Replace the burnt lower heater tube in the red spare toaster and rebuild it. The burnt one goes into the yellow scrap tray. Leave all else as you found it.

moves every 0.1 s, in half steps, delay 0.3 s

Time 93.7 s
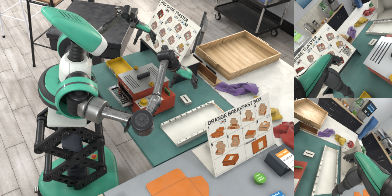C543 R560750552500600500598500518096t515488623i521606624m504606625r487607622l472604602e511738473 L514758656500600500402500482096t515512623i521394624m504394625r487393622l472396602e430766672

hold
R500498500
R500494500e498488496
R498488499e496478495
R498480499e493470496 L500500500e490492494
R498478499e493468496 L498502499e488492492
R498472499e490462496 Le485488490
R498472499e490462496 Le483486489
R500466500e489456498 Le481482488
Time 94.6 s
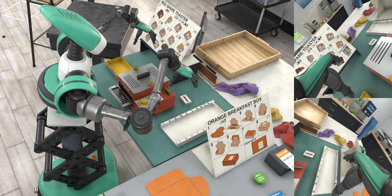C543 R560748552500600500598500518096t515488623i521606624m504606625r487607622l472604602e510735472 L514758656500600500402500482096t515512623i521394624m504394625r487393622l472396602e429765671

R500466500e489454498 Le480480487
R500460500e488448497 Le478478486
R500458500e488446497 Le476474485
R498456499e488446497 Le476472485
R497456501e488446500 Le476472485
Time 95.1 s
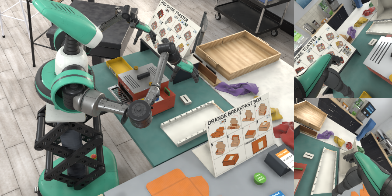C543 R560739552500600500598500518096t515488623i521606624m504606625r487607622l472604602e508724472 L514758656500600500402500482096t515512623i521394624m504394625r487393622l472396602e425761669

R500454500e488446500 Le476472485
R500452500e490444501 Le478470486
R500452500e490446501 Le478470486
R500452500e491446499 Le480470487
R500454500e491448499 Le483470486
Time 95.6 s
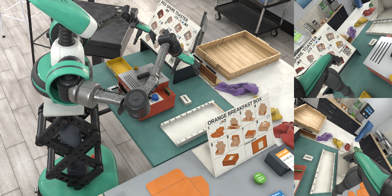C543 R560728552500600500598500518096t515488623i521606624m504606625r487607622l472604602e505710472 L514758656500600500402500482096t515512623i521394624m504394625r487393622l472396602e419754665

R500456500e493450500 Le483470486
R500458500e493450500 Le483468486
R502460501e493450500 L501498498e483466486
R500462500e494450498 Le483464486
R500466500e494456498 Le484468488
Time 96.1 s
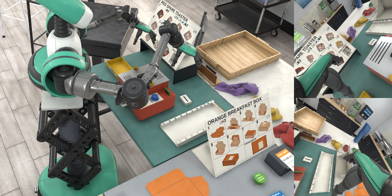C543 R560716552500600500598500518096t515488623i521606624m504606625r487607622l472604602e503697472 L514759657500600500402500482096t515512623i521394624m504394625r487393622l472396602e414747662

R500470500e495462497 Le488474490
R500476500e497470498 Le491480492
R500478500e498474499 Le492484495
R500482500e499478502 L500498500
R500486500e498484499
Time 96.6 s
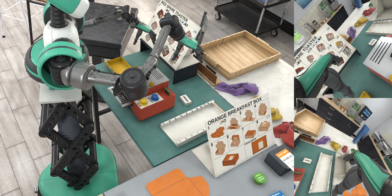C543 R560707552500600500598500518096t515488623i521606624m504606625r487607622l472604602e501685472 L514758656500600501402500482096t515512623i521394624m504394625r487393622l472396602e411739659

R500490500e498488496
hold
hold
hold
L499496502
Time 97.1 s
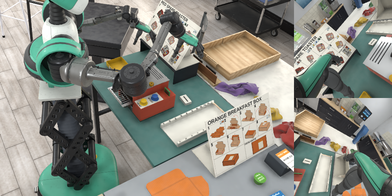C543 R560704552500600500598500518096t515488623i521606624m504606625r487607622l472604602e501680472 L514759656500600501402500482096t515512623i521394624m504394625r487393622l472396602e410736658

hold
L496498502 B500500499
L495498504500498500500 B500499497
L493498507 B500499496
L493498507500498500500 B500498496
L492498509500498500500 B500498495
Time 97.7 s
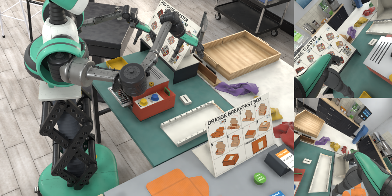C543 R560704551500600500598500518096t515488623i521606624m504606625r487607622l472604602e501680472 L514758657500600500402500482096t515512623i521394624m504394625r487393622l472396602e409736658

L490498512 B500498494
L490498512500498500500 B500498493
L488500516500496500500 B500498492
L485500516500496500500 B500497491
L484500518500496500500 B500497490
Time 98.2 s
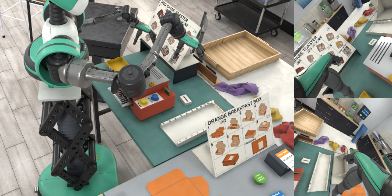C543 R561704548500600500599500516096t515488623i521606624m504606625r487607622l472604602e500680470 L514758656500600500402500482096t515512623i521394624m504394625r487393622l472396602e409735657

L483498520500496500500 B500497490
L482498521500494500500 B500497489
L480498523500494500500 B500496488
L478500524500494500500 B500496487
L477498525 B500496486
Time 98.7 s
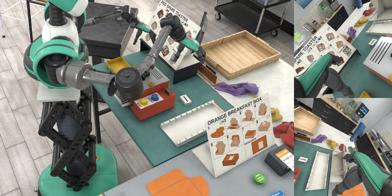C543 R561704542500600500599500513096t515488623i521606624m504606625r487607622l472604602e497680466 L514758657500600500402500482096t515512623i521394624m504394625r487393622l472396602e409735656

L476500527500494500500 B501495485
L474500529500494500500 B501495484
L473500530499494502500 B500495484
L472498532501494503500 B500495483
L468500534502492501500 B500494482
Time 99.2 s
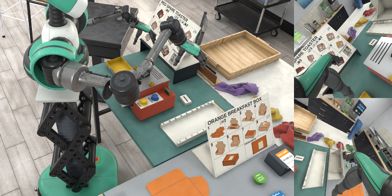C543 R561704533500600500600500508096t515488623i521606624m504606625r487607622l472604602e494680460 L514758656501600500402501482096t515512623i521394624m504394625r487393622l472396602e409735654

L468498534500492500500 B500495482
L468500534500492500500 B500494481
L467498536500492500500 B500494480
L466500538500492500500e471496493 B500493479
L465500540500492500500 B500494479
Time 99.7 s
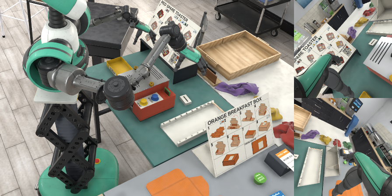C543 R560704522500600500600500502096t515488623i521606624m504606625r487607622l472604602e489680453 L514758657500600500402500482096t515512623i521394624m504394625r487393622l472396602e409736650

L464500541502492501500 B501493479
L464500541502492501500 B500493478
L463500543500490500500 B500493477
L461498542500490500500 B500493477
L459500545500490500500 B500493477
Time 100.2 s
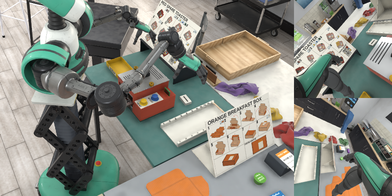C543 R558704508500600500600500494096t515488623i521606624m504606625r487607622l472604602e482680445 L514758657501600500402501482096t515512623i521394624m504394625r487393622l472396602e410735645

L459500545502490501500 B500493476
L459500545501490503500 B500493475
L458500547499490502500 B501492475
L458500547500490500500 B500492474
L455500547500490500500 B500492474
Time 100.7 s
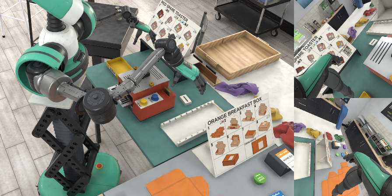C543 R555704493500600500599500486096t515488623i521606624m504606625r487607622l472604602e474680437 L514758657501600500402501482096t515512623i521394624m504394625r487393622l472396602e411736639

L457498549502490501500 B500492474
L455500552500490500500 B500491474
L456500550500490500500 B500492473
L454500549500490500500 B500492473
L456498550502488501500 B501492473
